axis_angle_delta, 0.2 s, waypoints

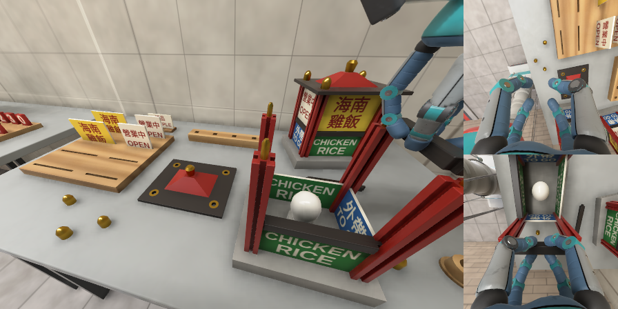R 350 -132 233, 0 -2 -100, 72 -69 2, 21, tips 0 -17 123, 17 0 123, 0 18 122, -18 0 123. L 263 400 318, -1 -1 -100, 83 56 -1, 36, tips 0 25 123, 25 0 123, 0 -25 123, -25 0 123. Base. Head 15 35. Camera 162 23 307, 79 21 -57, 26 -97 0

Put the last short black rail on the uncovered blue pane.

right position: 0.0 0.0 -1.0; gripper: 0.7; thumb: 0.0 0.9 -0.4; index: -1.2 -0.1 -0.6; middle: -0.2 -1.2 -0.5; ring: 1.3 -0.1 -0.6
left position: 0.0 -0.1 0.0; gripper: 3.6; thumb: 0.0 0.0 0.0; index: 0.0 0.0 0.0; middle: 0.0 0.0 0.0; ring: 0.1 0.0 0.0
base: 0.0 0.0 0.1
head: -0.1 0.0
